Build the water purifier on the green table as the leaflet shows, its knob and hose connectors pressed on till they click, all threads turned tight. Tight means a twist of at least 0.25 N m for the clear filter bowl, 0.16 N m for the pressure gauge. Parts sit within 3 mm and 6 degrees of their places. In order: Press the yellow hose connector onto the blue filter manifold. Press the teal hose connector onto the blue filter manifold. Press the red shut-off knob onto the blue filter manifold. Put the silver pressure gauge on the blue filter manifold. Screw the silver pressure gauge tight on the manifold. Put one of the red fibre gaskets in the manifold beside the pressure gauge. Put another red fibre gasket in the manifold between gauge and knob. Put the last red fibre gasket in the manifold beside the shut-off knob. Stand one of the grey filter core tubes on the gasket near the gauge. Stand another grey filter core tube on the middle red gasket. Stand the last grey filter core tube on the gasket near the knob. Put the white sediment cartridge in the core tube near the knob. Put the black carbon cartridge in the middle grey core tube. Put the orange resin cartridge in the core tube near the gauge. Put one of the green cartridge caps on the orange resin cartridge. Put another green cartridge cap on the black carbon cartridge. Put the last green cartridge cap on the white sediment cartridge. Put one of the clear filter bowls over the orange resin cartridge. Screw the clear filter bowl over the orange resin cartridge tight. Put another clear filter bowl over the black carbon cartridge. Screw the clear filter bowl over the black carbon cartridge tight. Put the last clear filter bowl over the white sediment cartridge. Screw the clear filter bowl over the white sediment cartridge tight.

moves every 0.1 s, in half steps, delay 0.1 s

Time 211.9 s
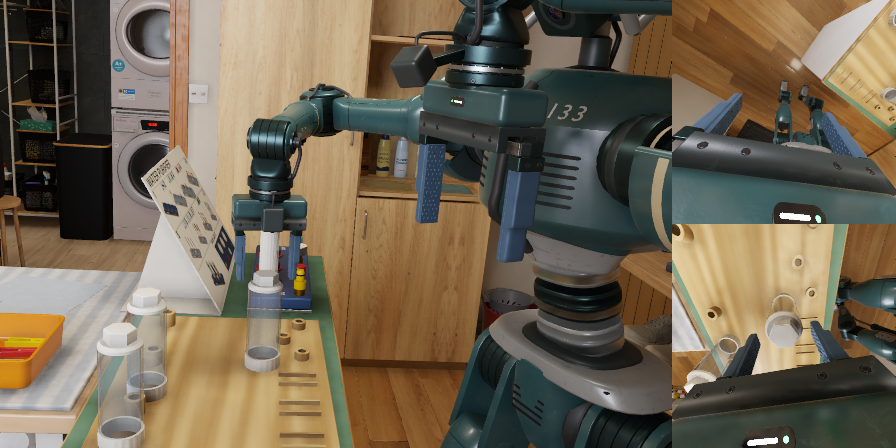C515 R481591499501600501597499525071e497529571 L533536390500600499457500590110e597485351

R500554500
R500548500
R500534500
R501522501
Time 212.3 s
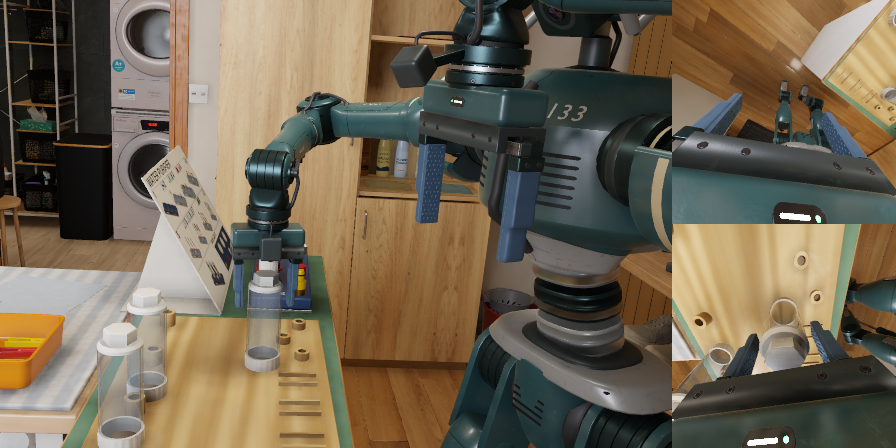C515 R481603499501600501597499525071e497533570 L533536390500600499457500590110e597485351

R500512500
R500504500
hold
R500498500500500500479
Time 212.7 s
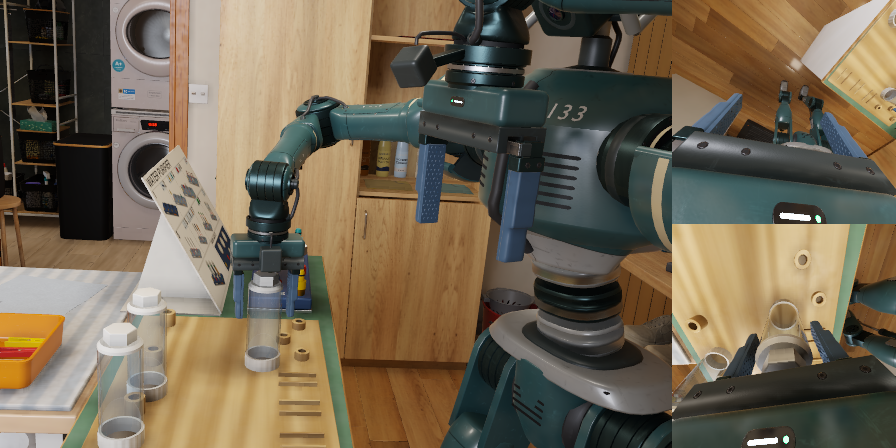C515 R481604499501600500597499525071e497533570 L533536390500600499457500590110e597485351

hold
R500500500
hold
hold
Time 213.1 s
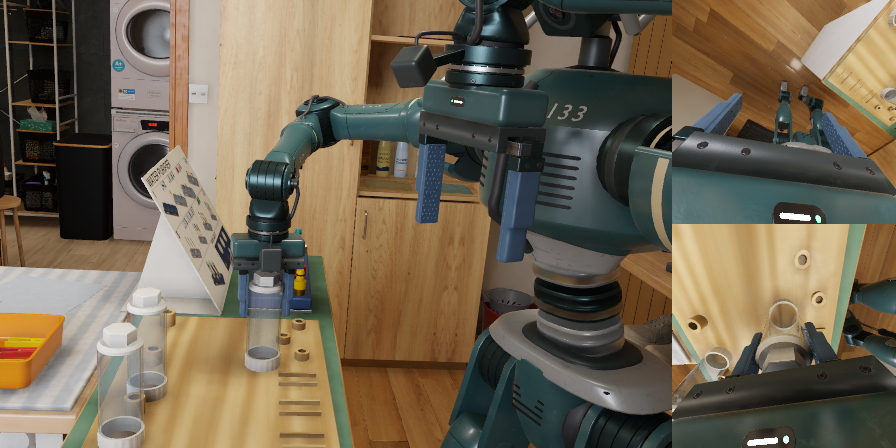C515 R481604499501600500597499525056e497533570 L533536390500600499457500590110e597485351

hold
R500500500500500500493
R500500500500500500504
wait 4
R500488503
R500472508
R498452524
R497442541
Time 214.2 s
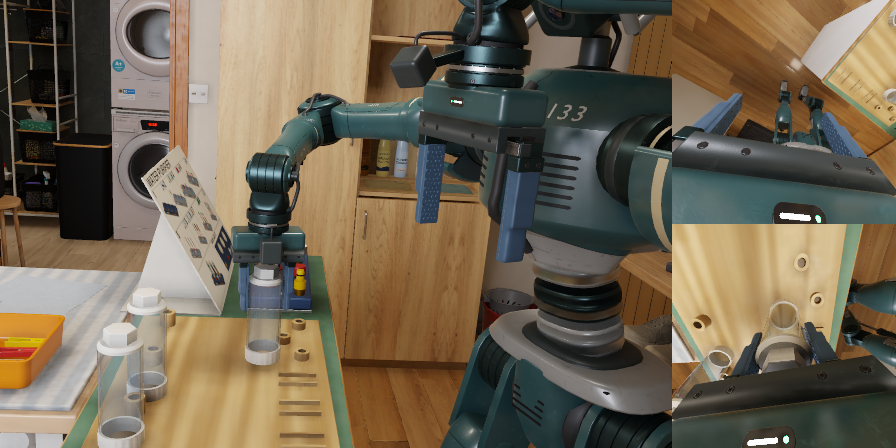C515 R481599502501600500597499525056e499531573 L533536390500600499457500590110e597485351

R496436561
R495434575
R494432582
R494434582
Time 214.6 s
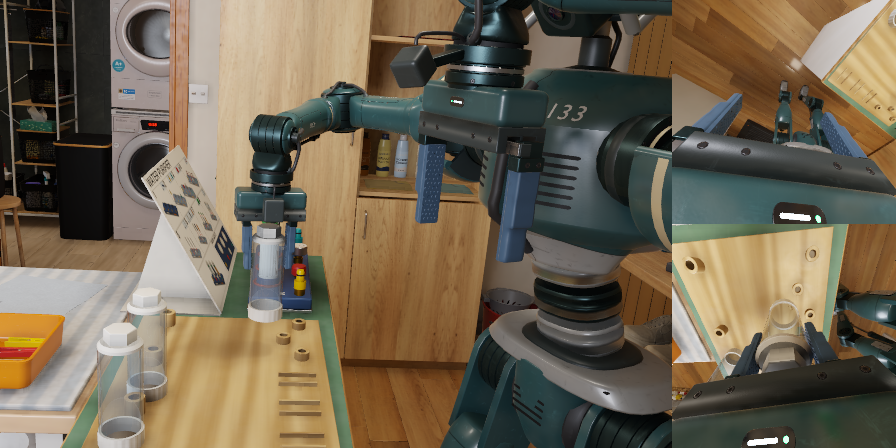C515 R480585516501600500597499525056e511526584 L533536390500600499457500590110e597485351

R494436582
R494436582
R493434585
R492436583
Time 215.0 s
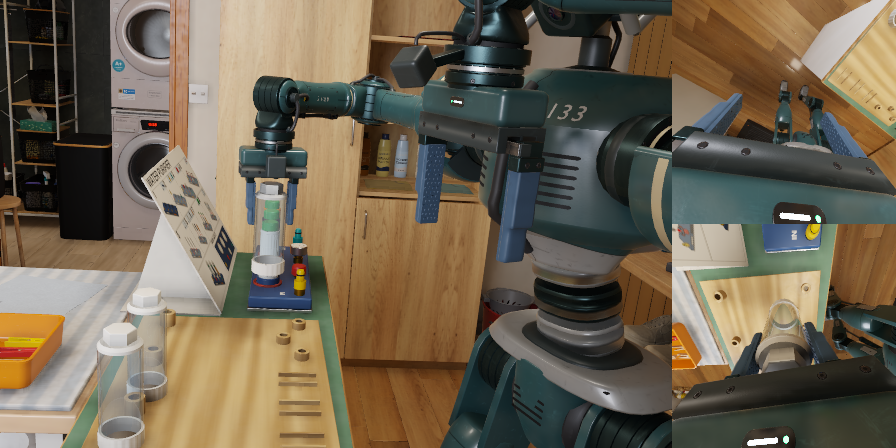C515 R479571534501600500597499525056e525523592 L533536390500600499457500590110e597485351

R492436583e544502519
R493436585e538506514
R493440585e532506511
R493446587
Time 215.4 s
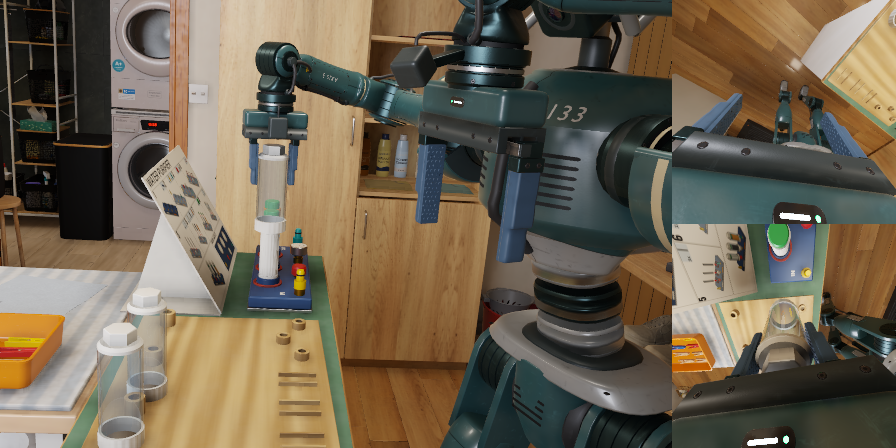C515 R477557552501600500597499525056e534524595 L533536390500600499457500590110e597485351

R492460594
R491476600e539480510 Le500500500
R493488604e542466507
R491496606e539456505
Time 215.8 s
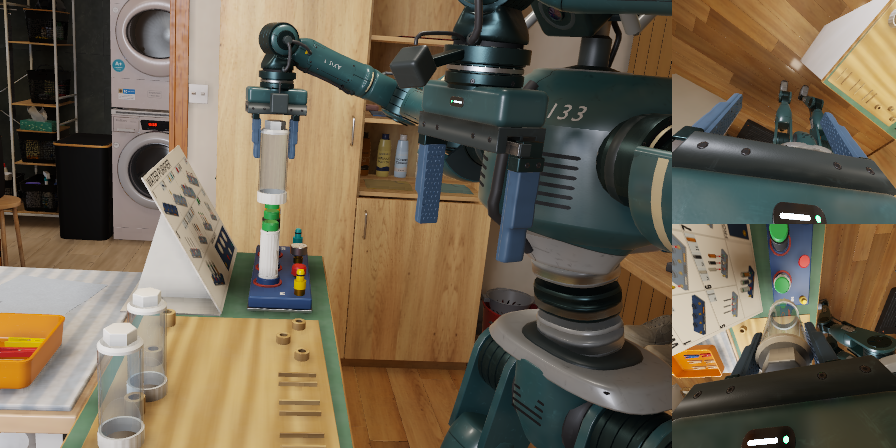C515 R476551573501600500597499525056e542520597 L533536390500600499457500590110e597485351

R490500604e534456501
R491500606501498501500e523456498
R490498607e511472498
R491498606
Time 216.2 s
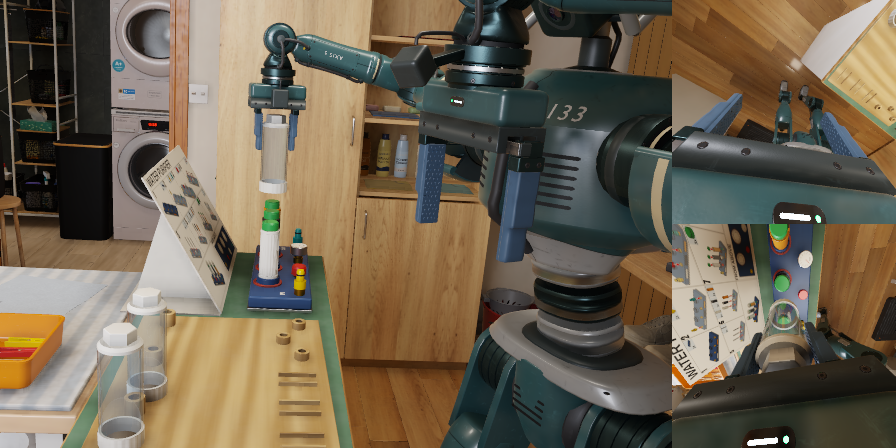C515 R474551596501600500597499526056e546512597 L533536390500600499457500590110e597485351

R490500604
R490502601
R492504592
R492508578
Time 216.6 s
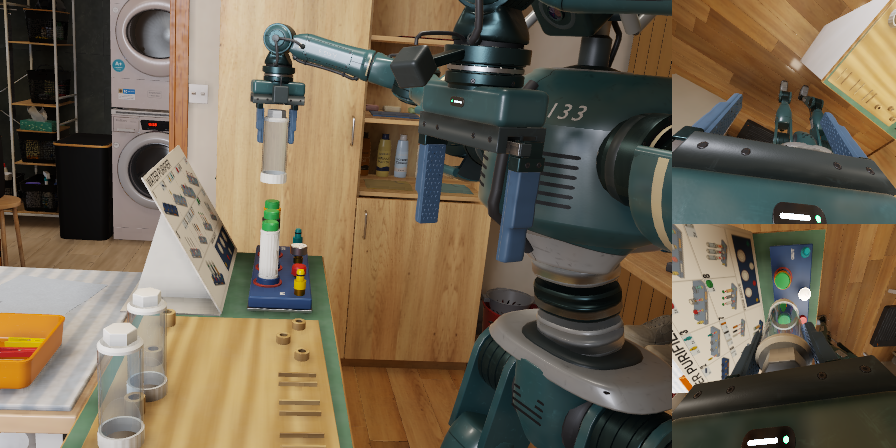C515 R472551617501600500597499526056e542512596 L533536390500600499457500590110e597485351

R495508556
R496508537
R496506517
hold
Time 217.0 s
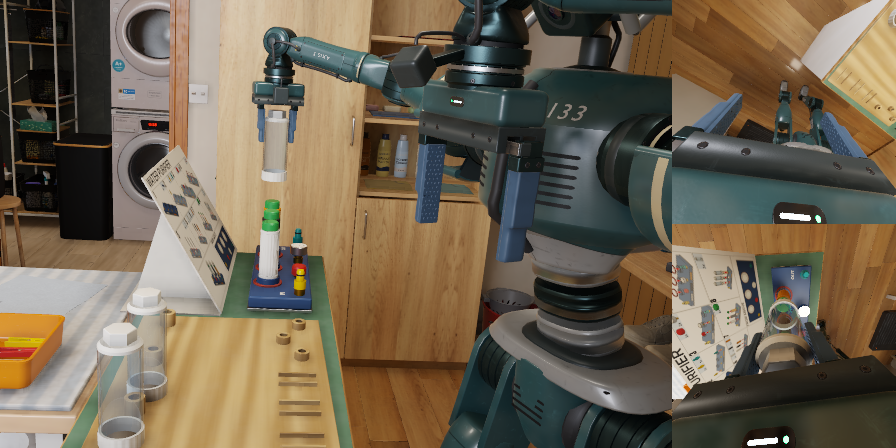C515 R471552626501600500597499526056e538513596 L533536390500600499457500590110e597485351

hold
hold
R501512499
R501526499
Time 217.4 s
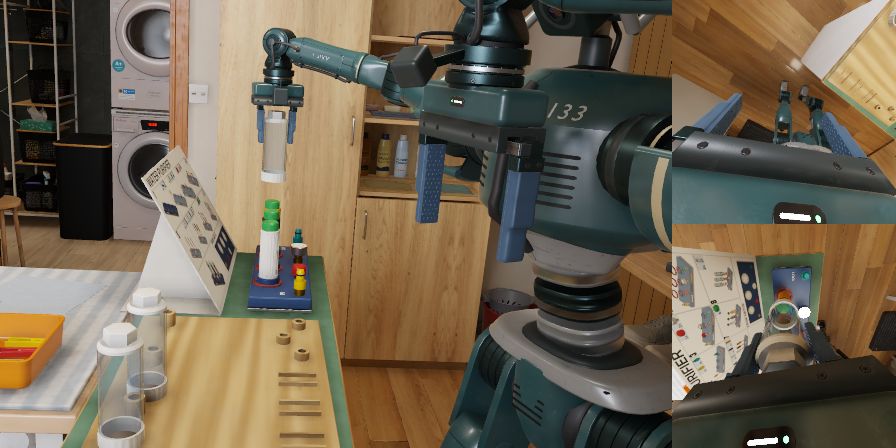C515 R471554626501600500597499526056e538513596 L533536390500600499457500590110e597485351

R500540497
R499548499
R499544499e507510502
R500536500e504510502
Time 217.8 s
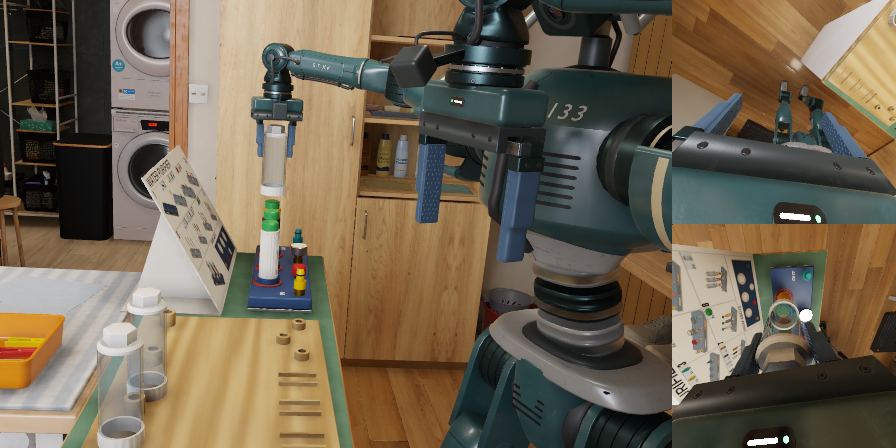C515 R471564626501600500597499526056e539514596 L533536390500600499457500590110e597485351

R500538500e501506501
R501546499e506502500
R500556500e503504500
R501562501e499512501
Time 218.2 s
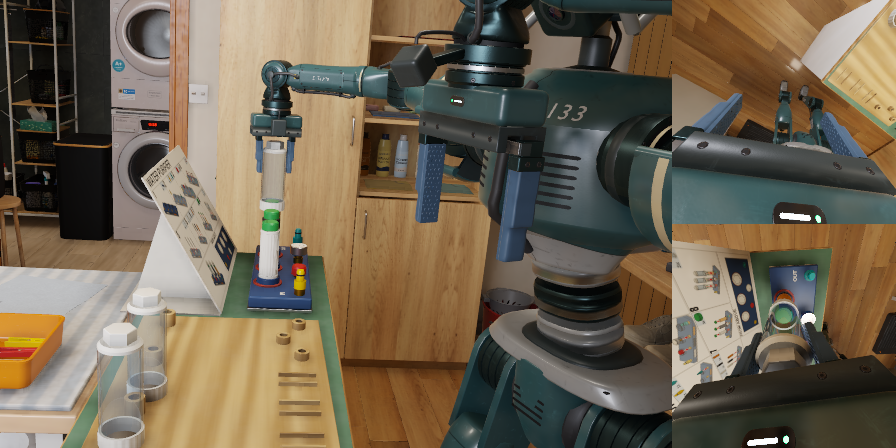C515 R471573626501600500597499526056e540515596 L533536390500600499457500590110e597485351

R500564500e494508500
R499566499e493506498
R500562500e490508498
R500556500e490510498
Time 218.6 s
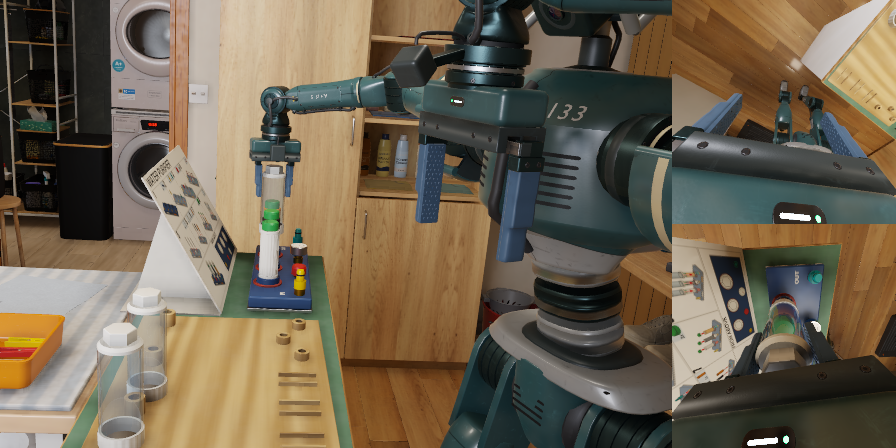C515 R471589625501600500597499526056e538517596 L533536390500600499457500590110e597485351

R500542500e490506498
R500528500e492506500
R500518500
R500512500500508500500
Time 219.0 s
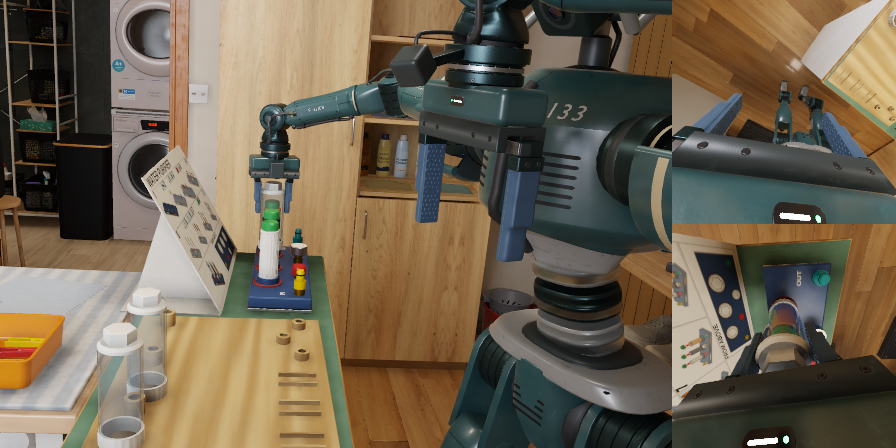C515 R471594625501600500597499525056e536518596 L533536390500600499457500590110e597485351

R500508500501546499500
R500508500500588500500
R499502499501608501500
R499502499501614501500
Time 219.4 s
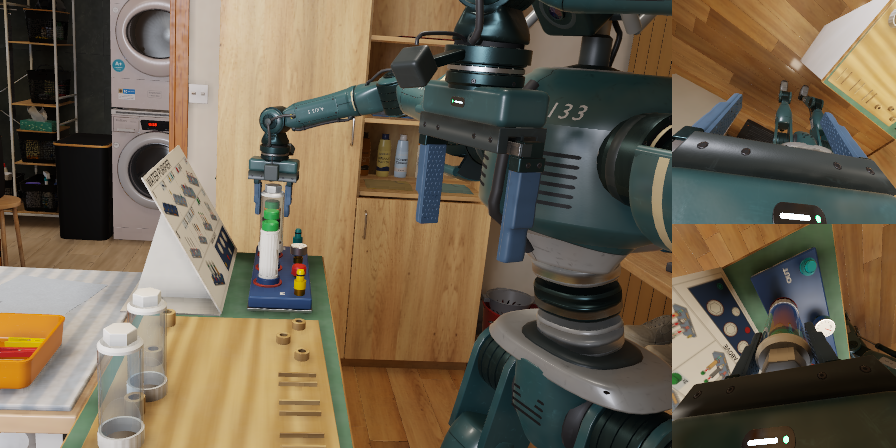C515 R471595625501600500596499473056e536518596 L533536390500600499457500590110e597485351

R499502499501614501500e501502501
R499502499501614501500
R499502499501614501500
R499502499501614501500
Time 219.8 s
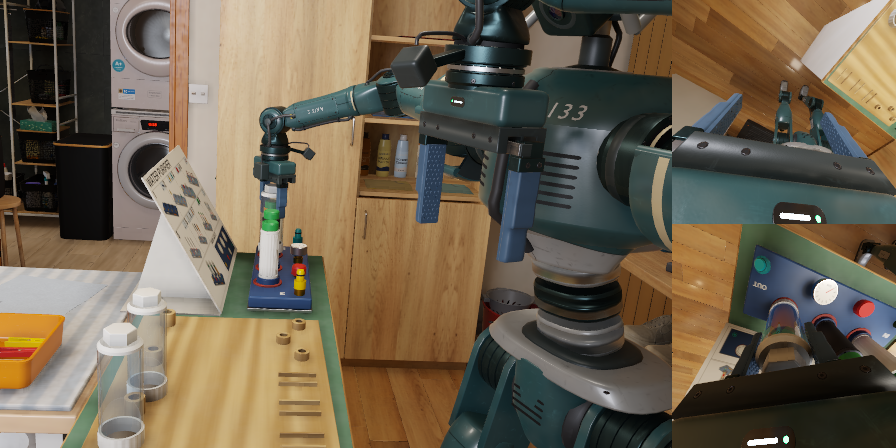C515 R471595625501600499534499406056e536517596 L533536390500600499457500590110e597485351

R499502499501614501500
R497502500501614501500
R497502500503616500500e500502500
R497502500503614500500
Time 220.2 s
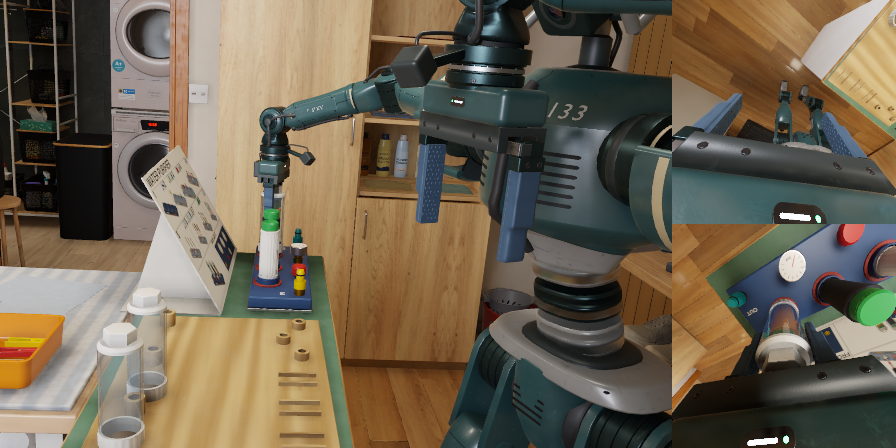C515 R471595625501600499463500407056e535517595 L533536390500600499457500590110e597485351

R499502499503614500500
R500502500503614500500
R500502500503614500500
R500502500503614500500
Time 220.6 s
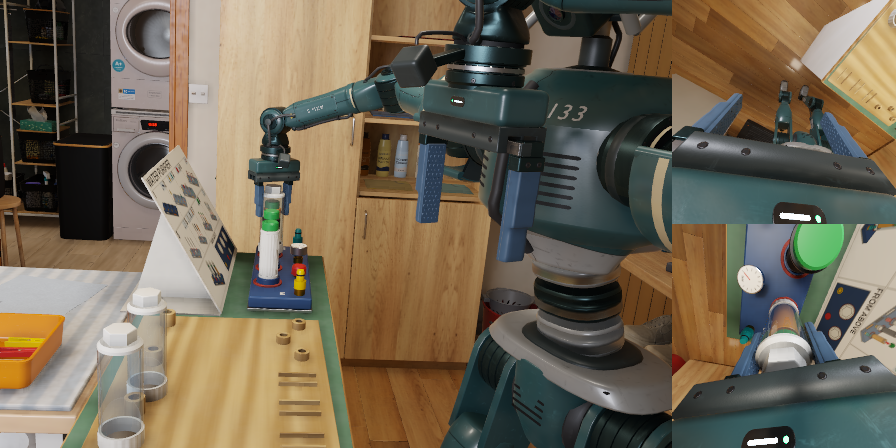C515 R471595625500600499403500476056e535516595 L533536390500600499457500590110e597485351

R499502499503614500500
R499502499501614499500e497502500
R500502500501614499500
R500502500501614499500
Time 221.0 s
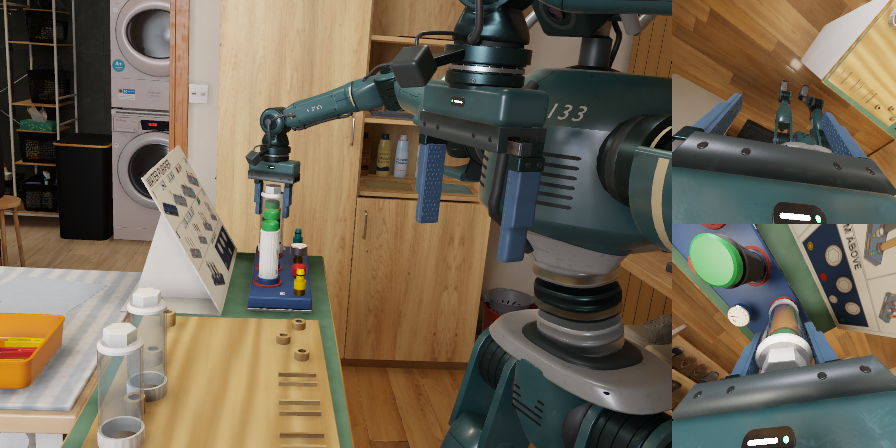C515 R471595625500600500412500547056e535515595 L533536390500600499457500590110e597485351

R500502500501614499500
R499502499501614499500
R500502500501614499500
R500502500500606500500e496502501
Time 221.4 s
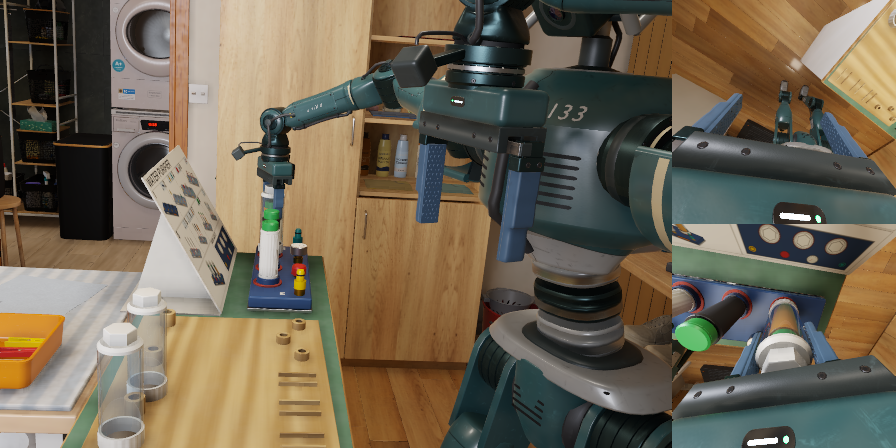C515 R471596625500600500486500599056e534513595 L533536390500600499457500590110e597485351

R500502500500568500500
R499502499500526500500
hold
hold
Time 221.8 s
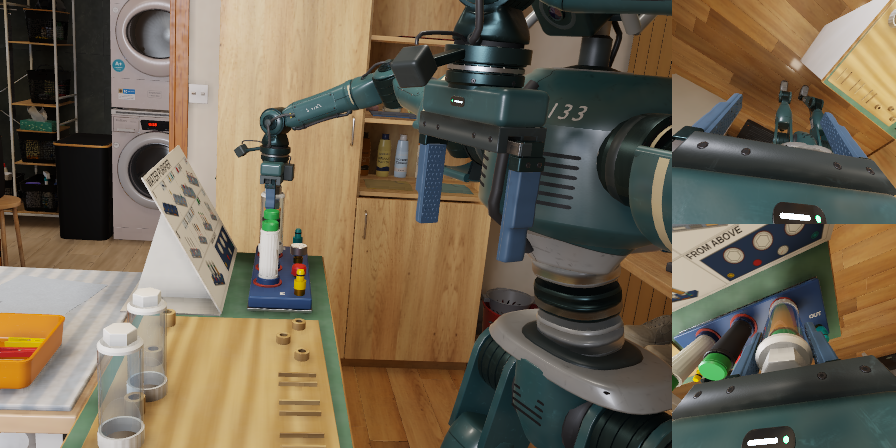C515 R471596625501600500506500600056e534514595 L533536390500600499457500590110e597485351

R499502499500500500511
hold
hold
hold
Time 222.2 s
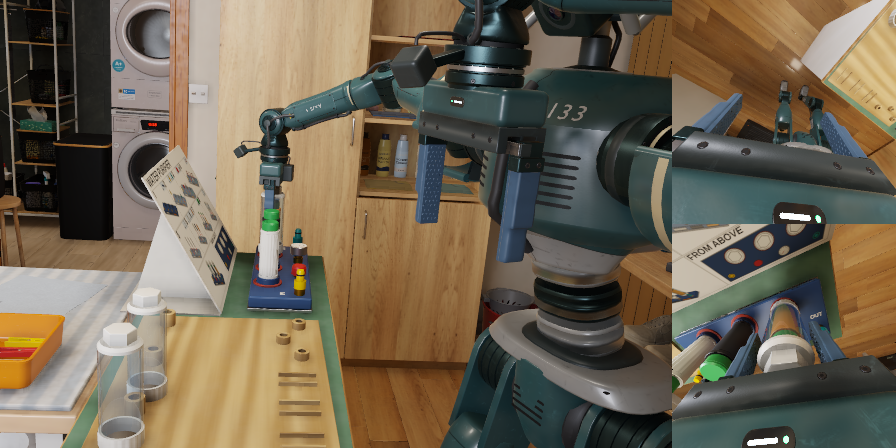C515 R471596625501600500506500600067e534514595 L533536390500600499457500590110e597485351

R501500501501492499500
R501500501501452499500
R500500500500408500500
R500500500500386500500
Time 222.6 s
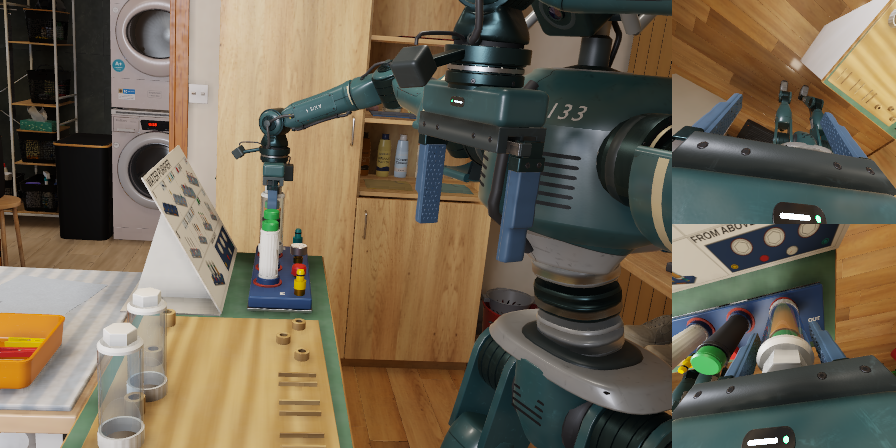C515 R471596625501600500462500593067e534514595 L533536390500600499457500590110e597485351

R500500500500382500500
R499500501499382499500e506510500
R500500503499382499500
R500500500501380499500
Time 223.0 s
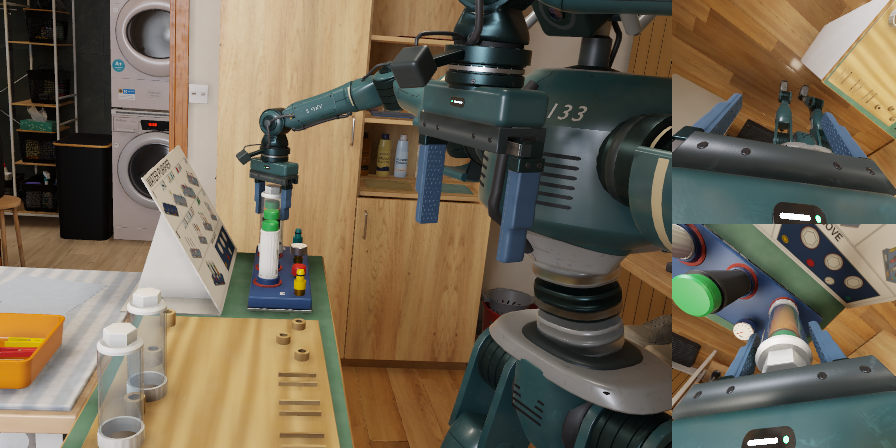C515 R471596626501600500405501531067e534515595 L533536390500600499457500590110e597485351

R500500500500380500500
R500500500500382500500
R500500500500382500500e507506502
R500500500500382500500
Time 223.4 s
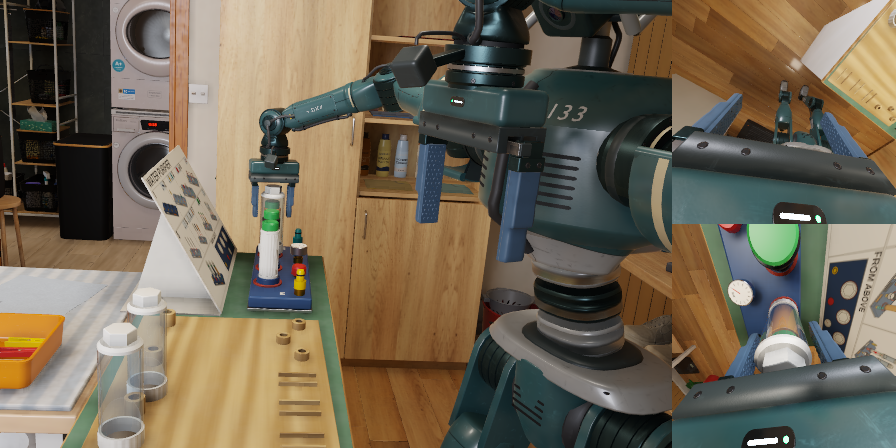C515 R471596625501600500415501447067e535516595 L533536390500600499457500590110e597485351

R500500500500382500500
R500500500501382499500
R500500500501382499500
R500500500499380499500e506508500
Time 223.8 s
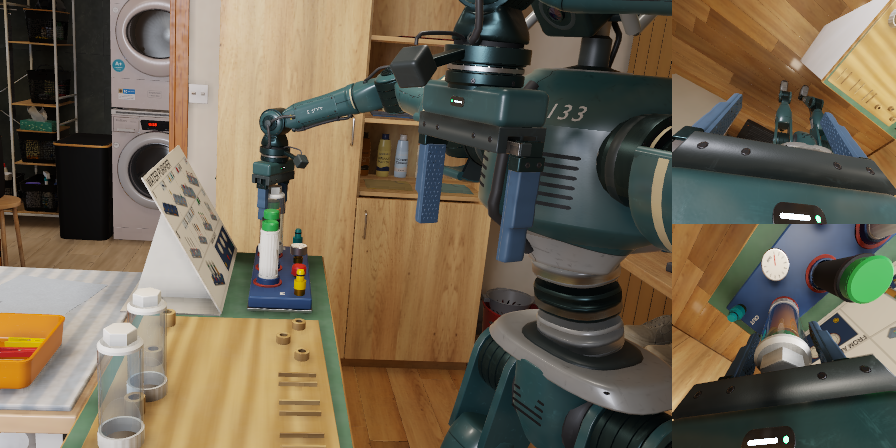C515 R471596625501600501475501403067e535516595 L533536390500600499457500590110e597485351

R500500500499380499500
R500500500500382500500
R500500500500382500500
R500500500500382500500
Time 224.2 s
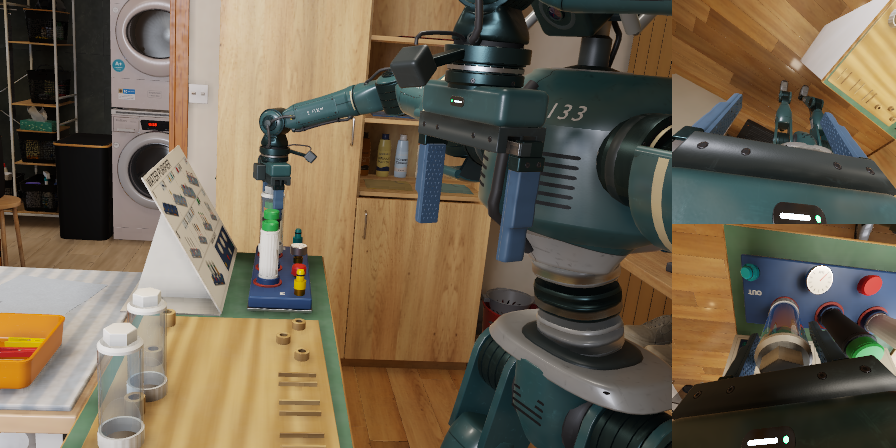C515 R471596625501600500567500426067e535517596 L533536390500600499457500590110e597485351

R500500500500382500500e504506502
R500500500501382499500
R500500500501382499500
R500500500499382499500
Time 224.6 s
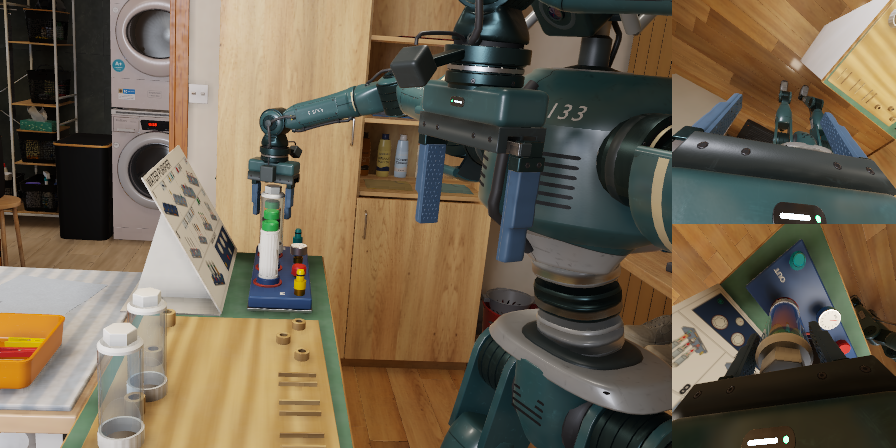C515 R471596625501600501600499492067e536518596 L533536390500600499457500590110e597485351

R501500501499382499500e501508501
R500500500500382500500
R500500500500390500486
R500500500501430499500
